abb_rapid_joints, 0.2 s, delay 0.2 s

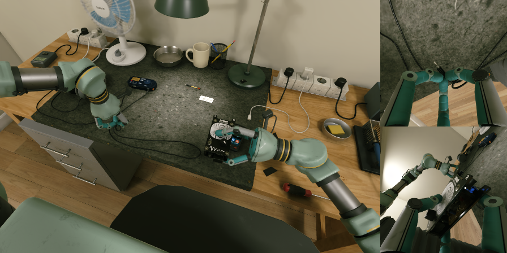R joints 31 27 -47 96 -72 57 -94, 433 57 160, -6 100 -1, 0 -1 -100, 57, tips 0 -11 146, 38 31 146, -38 31 147. L joints 81 70 -105 102 -122 73 -78, 445 435 43, 10 -1 -99, -5 -100 0, 3, tips 0 12 133, 6 -6 133, -6 -4 132. Torso joints 362. Camera 96 27 627, 58 20 -79, 33 -94 0
T_ROB_R: MoveAbsJ [31.3,26.9,-47.4,95.6,-72.3,57.2,-94.3], vmax, fine, tool0;
T_ROB_R: g_MoveTo 57.0;
T_ROB_R: Set_thumb [0.0,-10.7,146.0];
T_ROB_R: Set_index [38.4,31.1,146.3];
T_ROB_R: Set_middle [-38.3,31.1,146.6];
T_ROB_L: MoveAbsJ [80.9,70.3,-105.5,101.6,-122.2,72.9,-78.3], vmax, fine, tool0;
T_ROB_L: g_MoveTo 2.7;
T_ROB_L: Set_thumb [0.0,12.0,133.4];
T_ROB_L: Set_index [6.0,-6.4,132.8];
T_ROB_L: Set_middle [-6.2,-3.8,132.3];
Set_torso [362.2];

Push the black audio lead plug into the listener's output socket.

T_ROB_R: MoveAbsJ [31.3,26.9,-47.4,95.8,-72.4,57.1,-94.1], vmax, fine, tool0;
T_ROB_R: g_MoveTo 41.9;
T_ROB_R: Set_thumb [0.0,6.9,135.7];
T_ROB_R: Set_index [37.4,20.3,146.3];
T_ROB_R: Set_middle [-37.3,20.2,146.6];
T_ROB_L: MoveAbsJ [79.9,77.6,-100.2,110.7,-108.4,66.9,-79.2], vmax, fine, tool0;
T_ROB_L: g_MoveTo 0.0;
T_ROB_L: Set_thumb [0.0,4.0,128.4];
T_ROB_L: Set_index [-2.5,1.7,125.6];
T_ROB_L: Set_middle [1.8,1.2,125.9];
